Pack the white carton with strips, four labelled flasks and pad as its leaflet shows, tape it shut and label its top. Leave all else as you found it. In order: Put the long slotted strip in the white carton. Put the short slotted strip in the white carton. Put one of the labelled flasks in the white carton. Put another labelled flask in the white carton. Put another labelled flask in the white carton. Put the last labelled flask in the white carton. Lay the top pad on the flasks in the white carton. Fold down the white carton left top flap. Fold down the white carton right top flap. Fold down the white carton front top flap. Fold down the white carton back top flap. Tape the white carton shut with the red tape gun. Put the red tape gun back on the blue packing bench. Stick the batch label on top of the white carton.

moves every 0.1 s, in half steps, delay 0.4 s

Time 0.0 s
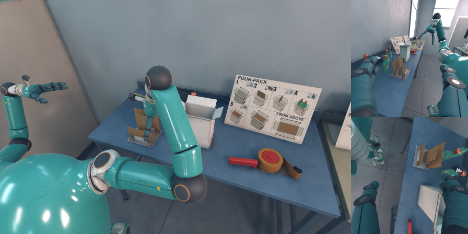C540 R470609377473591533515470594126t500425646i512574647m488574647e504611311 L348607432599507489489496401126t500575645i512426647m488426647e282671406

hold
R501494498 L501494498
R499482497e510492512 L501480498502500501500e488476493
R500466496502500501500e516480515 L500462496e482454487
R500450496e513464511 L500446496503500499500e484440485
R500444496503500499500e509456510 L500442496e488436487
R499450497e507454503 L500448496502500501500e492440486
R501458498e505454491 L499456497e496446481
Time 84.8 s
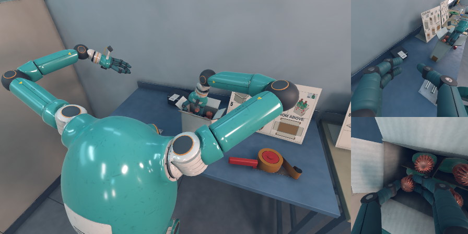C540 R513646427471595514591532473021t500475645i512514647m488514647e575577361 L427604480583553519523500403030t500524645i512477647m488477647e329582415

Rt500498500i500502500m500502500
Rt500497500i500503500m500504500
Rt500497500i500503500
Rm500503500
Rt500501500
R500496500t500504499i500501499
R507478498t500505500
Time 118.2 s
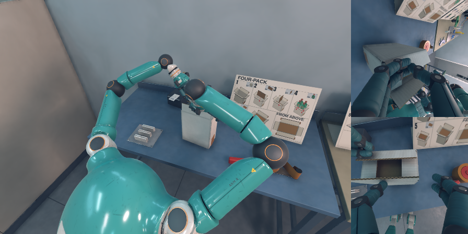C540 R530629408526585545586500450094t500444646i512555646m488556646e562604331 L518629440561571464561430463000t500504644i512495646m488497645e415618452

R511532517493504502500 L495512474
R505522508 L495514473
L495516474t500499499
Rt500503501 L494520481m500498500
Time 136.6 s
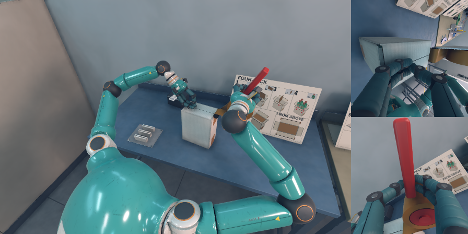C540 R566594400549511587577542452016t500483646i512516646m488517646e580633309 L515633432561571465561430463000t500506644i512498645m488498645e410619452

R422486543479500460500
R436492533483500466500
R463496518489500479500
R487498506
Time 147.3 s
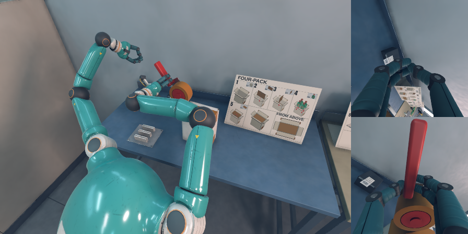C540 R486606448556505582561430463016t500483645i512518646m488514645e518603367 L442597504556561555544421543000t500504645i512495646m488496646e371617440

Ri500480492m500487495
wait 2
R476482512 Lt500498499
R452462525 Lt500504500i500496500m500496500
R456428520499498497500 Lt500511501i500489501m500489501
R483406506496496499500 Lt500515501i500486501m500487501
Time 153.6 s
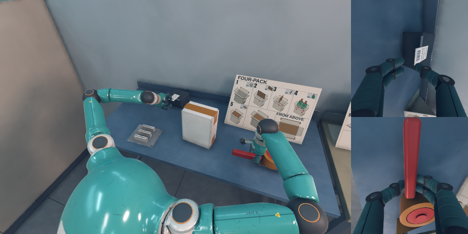C540 R585677380507598516521483596016t500484644i512518647m488517646e579629297 L480670492545561565534421551021t500520646i512481647m488481647e380628449

hold
hold
R500502500t500517493i500485494m500488495 L503506525
Rt500506498i500495499m500496499 L506510547499502502500
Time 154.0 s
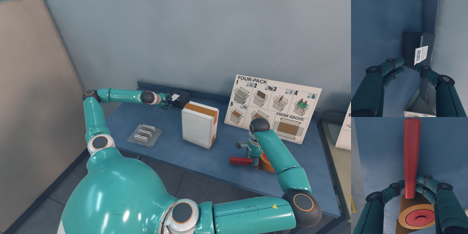C540 R583682377509600501510498599016t500484645i512518647m488516646e579630303 L480670492545561565534421551021t500520646i512481647m488481647e380628449

Rt500499500i500501500m500501500 L513508550
Rt500498499i500502500m500502500 L517502539
Rt500498499i500504500m500504500 L512500519
Rt500497500i500504500m500505500
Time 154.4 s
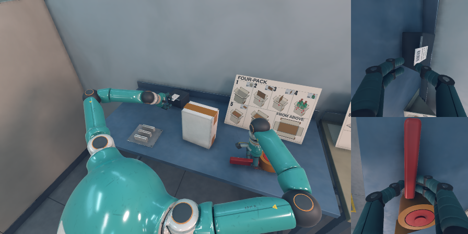C540 R582682377509600501510498599016t500484645i512518647m488516646e579630303 L480670494545561565534421551021t500520646i512481647m488481647e380628449

Rt500493500i500506500m500507500
R500494500t500493501m500506501
R500472500
R500444500
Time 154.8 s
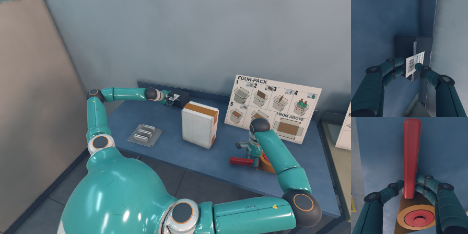C540 R583682377509600501510498599021t500480645i512520647m488518646e579630303 L483672502545562565536421551021t500520646i512481647m488481647e384629451

R500430500
R500434500m500501500
R500460500
hold
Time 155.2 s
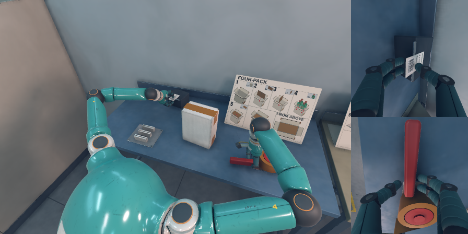C540 R583680377509600501510498599034t500474645i512525647m488525647e579629303 L483672502545562565536421550021t500520646i512481647m488481647e384629451

hold
hold
Lt500495500i500506500m500506500
hold
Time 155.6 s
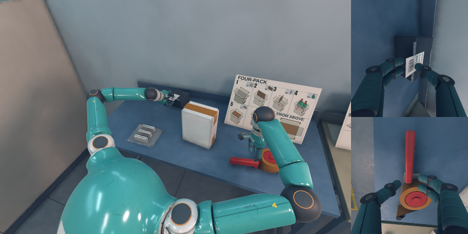C540 R582667377509600501510498599035t500473646i512526647m488526647e578626304 L483671502545562565535421550021t500520646i512481647m488481647e384629450

Lt500495500i500506500
Lt500495500i500507500m500506500
Lt500495500i500506500m500506500
Lt500495500i500507500m500506500
Lt500495500i500506500m500506500
Lt500496498i500504498m500503498
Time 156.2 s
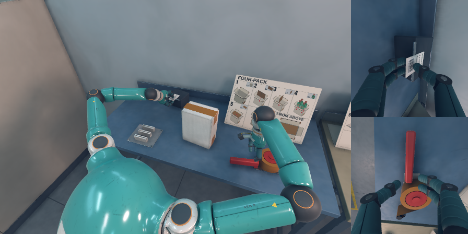C540 R582667377509600501510498599036t500473646i512526647m488526647e578626304 L483671502545562565535421550012t500515646i512486647m488486647e384629450

Lt500488494i500509495m500509496
Lt500480489i500515492m500514493
L499500497t500478488i500515492m500514493
L495500492i500514493
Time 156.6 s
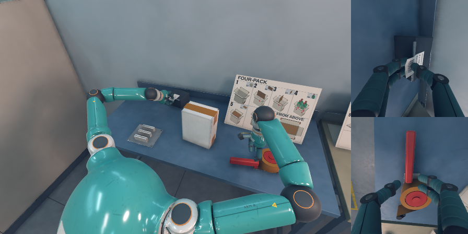C540 R582667377509600501510498599036t500473646i512526647m488526647e578626304 L483671502545562565535421550001t500511646i512493648m488492647e384629450

L490500486t500479488
L486496480
L482494474t500479488
L484490475m500512494
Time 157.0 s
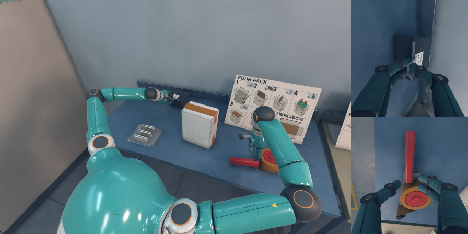C540 R582667377508600501510498599036t500473646i512526647m488526647e578626304 L483671502545561565535421550000t500508645i512497645m488497645e384629450

L486494480
hold
hold
hold
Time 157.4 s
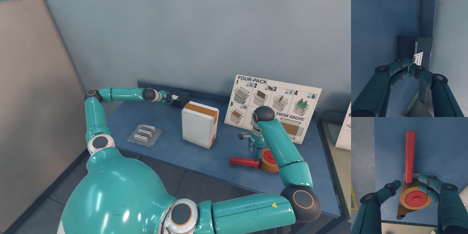C540 R582667377509600501510498599036t500473646i512526647m488526647e578626304 L481670498545562565535421550000t500507644i512497645m488497645e381628449

hold
R492484505499518504500t500505500i500495500m500494500 L489476485t500483491i500511495m500511495
R481466512499538508500e493480525 L481452467500502500500t500485492i500510495m500509496
R470448516500556511500t500505500i500495500e489472530 L486432454499516502500t500486493i500509496m500508496
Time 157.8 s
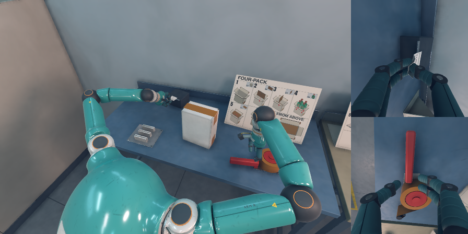C540 R582667377508600501510498599036t500473646i512526647m488526647e578626304 L479670496545562565535421550000t500507644i512497645m488497645e379628448

R465438519499568515500t500505500i500495500m500494500 L502422449499530504500t500487493i500508496
R459436523498576516500t500505500i500495500m500494500 L519420450498544506500t500488494i500507497m500507497
R453436527498580516500t500505500i500495500m500494500e478456530 L531422452497552507500
R446440529498582516500t500505500i500495500m500494500e476452525 L538426446498554506500m500507497
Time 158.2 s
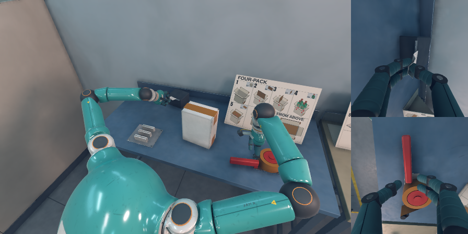C540 R581664378506600500523499597029t500476646i512523647m488522647e578624307 L477665493545562564536421550000t500507644i512497645m488497645e376627447

R441444531500584517500t500505500i500495500m500494500 L543434437498556506500t500489495i500507497
R438452534500584517500t500505500i500495500m500494500 L548444435497556507500m500506497
R438456534499584519500t500505500i500494500m500494500 L552450432497554507500e542478514
R435460535499582519500t500505500i500494500m500494500 L553456428498554506500i500506497
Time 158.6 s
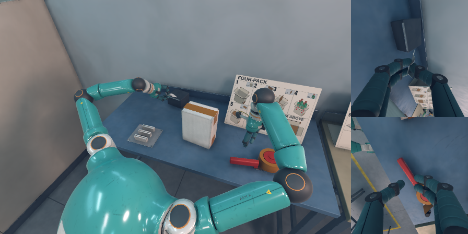C540 R572651383494600499570505571018t500482646i512517647m488516647e574617314 L480648481559564548552423538000t500507644i512497646m488496645e373624444

R431462536500582517500t500505500i500494500m500494500 L552460426500556506500
R429464535500584517500t500505500i500494500 L554464426499556508500
R431466534499582519500t500502499i500498499m500497499 L556464427497554507500
R433466535499580519500t500506498i500495498m500495498 L556466425498554506500t500493497i500504499m500504499
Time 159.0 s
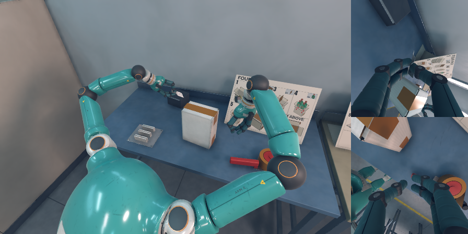C540 R559640391482598506597516517006t500488646i512512647m488510647e570610319 L490635467570568521566427515000t500507644i512497646m488496646e379620446

R436470533500576517500t500510495i500492496m500492496 L556468425498554506500i500505498m500505498
R447474527499562513500t500513494i500490496m500490495 L548472435498548506500t500496498i500504499e585480502
R461480519500546511500t500508496i500493497m500493496 L539476448499538504500t500496498i500505498m500507497
R477488510500528506500t500501500i500499500m500499499 L522486470499522502500
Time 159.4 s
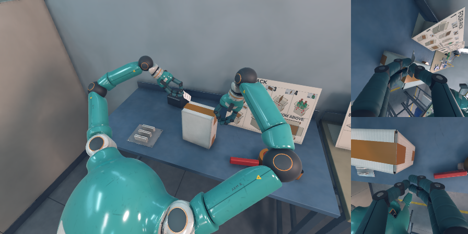C540 R544631399477596519587528459000t500493645i512506647m488504647e567605321 L501627450569572492571430488000t500506644i512496646m488496646e394616449

Ri500500501m500499500 L508496490
Rt500501500i500500501 L500500500
Ri500499499
Ri500499499m500498499
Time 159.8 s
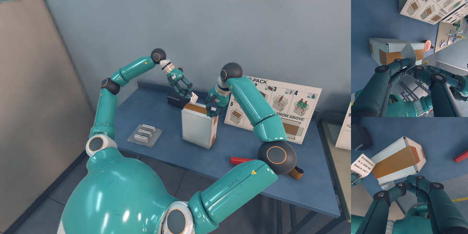C540 R532626406479593529556536425000t500496644i512503645m488502646e562600324 L511620435559574468565433464000t500505644i512497646m488495646e411613450

Rt500501499m500499499 Lt500497499i500502499m500503499
Rt500502499m500498499 Lt500499500i500501500m500501500
Lt500502500i500498500m500498500
Ri500498499 Lt500503500i500497500m500497500
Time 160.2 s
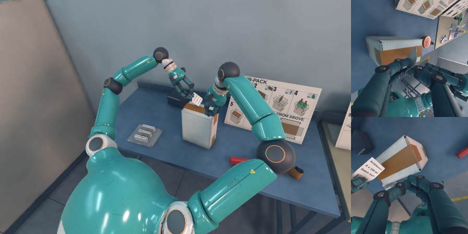C540 R531625406479593529552536423000t500495645i512504647m488503647e562599324 L512620433558574466564433462000t500505644i512497646m488496646e413613450

Lt500504500i500496500m500496500
Lt500508500i500491500m500492500
Lt500506501m500491500
Lt500505501m500491500
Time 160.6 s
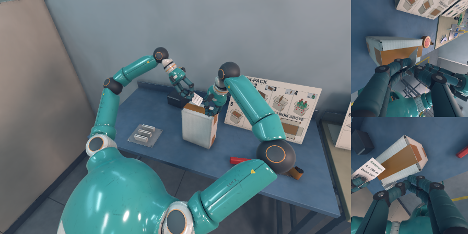C540 R532625406479593529553536423000t500495645i512504646m488503646e562599324 L512620434558574466564433462000t500506644i512496646m488495646e413613450

Lm500493500
hold
hold
Lm500499501
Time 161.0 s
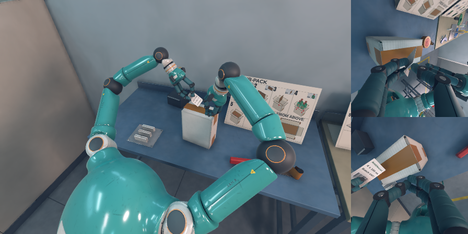C540 R532625406479593529553536423000t500495645i512504646m488503646e562599324 L512620434558574466564433462007t500513644i512489646m488489646e413613450

Lt500501501m500500501
Lm500501501
Lm500502500
Lm500502500
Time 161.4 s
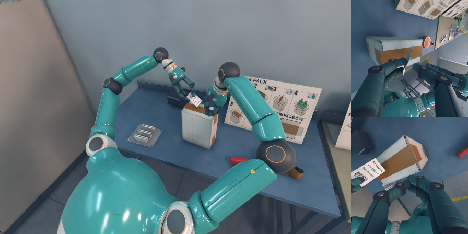C540 R532625406479593529553536423000t500495645i512504646m488503646e562599324 L512620434558574466564433462013t500515645i512486646m488482646e413613450

Lm500503500
hold
Lm500502500
Lm500502500
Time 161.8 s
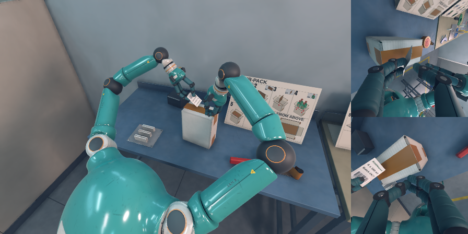C540 R532625406479593529553536423000t500495645i512504646m488503646e562599324 L512620434558574466564433462014t500516646i512486646m488483647e413613450

hold
hold
hold
Lm500500499
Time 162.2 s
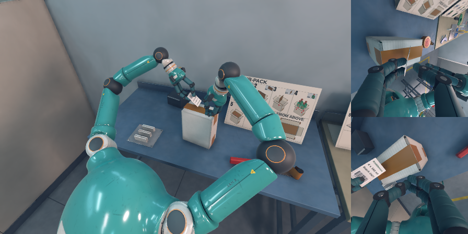C540 R532625406479593529553536423000t500495645i512504646m488503646e562599324 L512620434558574466564433462013t500516646i512486646m488485647e413613450

hold
L505502498494502498500
L517506489485504494500m500499500
R500502506500504500500 L526510482476506489500
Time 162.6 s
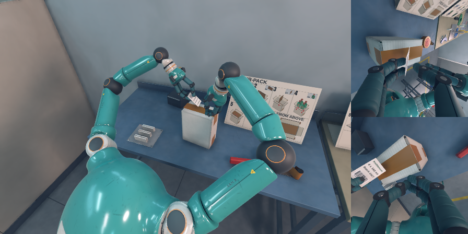C540 R532625406479593529553536423000t500495645i512504646m488503646e562599324 L512620434558574466564433462012t500516646i512486646m488486647e413613450

R499504519500514500500 L530516477472508485500
R499506532500524500500 L527520480472508483500
R498506538500530500500 L515524489478506485500
R496506539500532500500e489504530 L503528497486504486500m500499501
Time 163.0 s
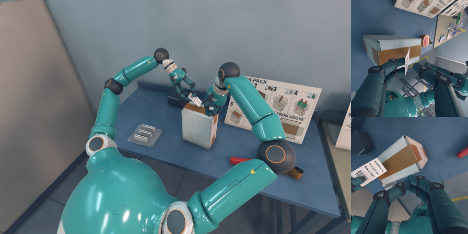C540 R531625406479593529553536423000t500495645i512504646m488503646e562599324 L513620432558572462562430464012t500516646i512486646m488486646e414614450

R496506539502530501500e490508532 L496528500492500488500
R498506538502530501500 L495524502495498490500
R499506536500530500500 L497512501498500495500
R497504531500524500500
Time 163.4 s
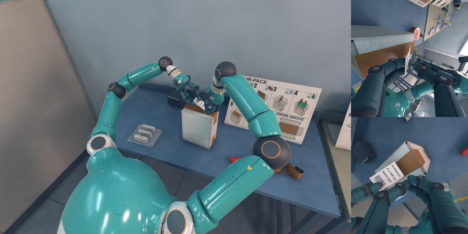C540 R532626412484593532540536416000t500495645i512504646m488503646e560598327 L519624428563556446553419476012t500516646i512486646m488486646e414622453

R498502516501512498500
hold
L501500498m500500499
hold
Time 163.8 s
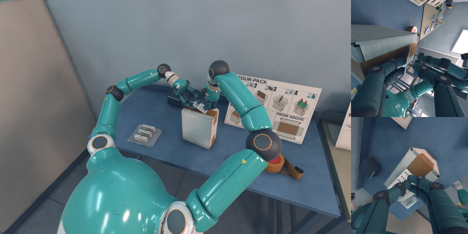C540 R532627420491593535520536409000t500495645i512504646m488503646e557599334 L518629428566549444547414480013t500516646i512486646m488485647e410627455

R497504501
R489512506
R481520510
R481522510
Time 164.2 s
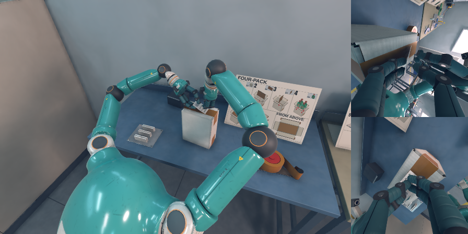C540 R531628423494593535515536408000t500495645i512504646m488503646e555598335 L518629428566550444547414480013t500516646i512486646m488485647e410627455

R486522508 Lm500501500
R495520502
R500518500m500496499
R499520502t500503499 Li500500501
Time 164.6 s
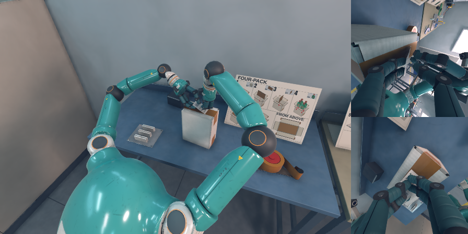C540 R529630424494593535515536408000t500495645i512504646m488503646e555599337 L518629428566550444547414479013t500516646i512486646m488485646e410627455

R499522502t500504498i500497499m500497499
Rm500497500
Rt500505498m500499500
Rt500506498i500497499m500499500 Li500503499
